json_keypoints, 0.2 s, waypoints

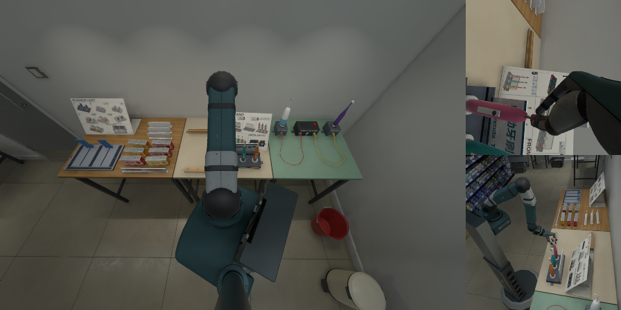R 251 -420 229, -24 -57 -78, 91 -41 2, 0, tips 15 36 124, 16 56 126, 6 44 68. Base. Head -64 57. Camera -29 111 1055, 24 -48 -84, -90 -44 0
{"arm": {"points": [280.3, -351.5, 323.2, 241.9, -415.8, 228.9, 260.1, -424.1, 229.3], "thumb": [14.7, 36.2, 124.4], "index": [16.3, 56.0, 125.7], "middle": [6.4, 43.8, 68.1]}, "base": [0.0, 0.0, 0.000], "head": [-1.114, 1.002]}

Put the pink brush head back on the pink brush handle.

{"arm": {"points": [280.4, -352.6, 324.2, 241.7, -415.9, 229.3, 260.6, -424.6, 229.8], "thumb": [15.7, 37.2, 124.4], "index": [16.3, 55.0, 125.7], "middle": [6.4, 43.8, 68.2]}, "base": [0.1, 0.0, 0.000]}
